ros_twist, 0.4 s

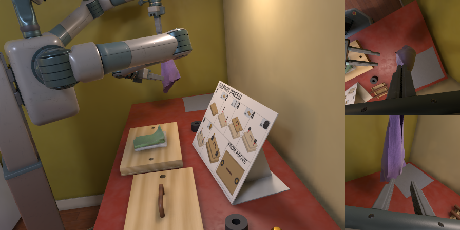R 597 115 238, 87 25 -42, 28 -96 0, 42. L 695 199 426, 0 0 -100, 76 65 0, 2. Base. Camera -67 -1121 565, 47 81 -36, 83 -54 -14

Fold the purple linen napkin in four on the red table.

right_twist: {linear: {x: 0.005, y: 0.009, z: 0.001}, angular: {x: 0.01, y: -0.01, z: -0.04}}
right_gripper: {position: 0.042}
left_twist: {linear: {x: 0.004, y: -0.001, z: 0.003}, angular: {x: -0.02, y: 0.00, z: 0.09}}
left_gripper: {position: 0.000}
cmd_vel: {linear: {x: 0.000, y: 0.000}, angular: {z: 0.000}}
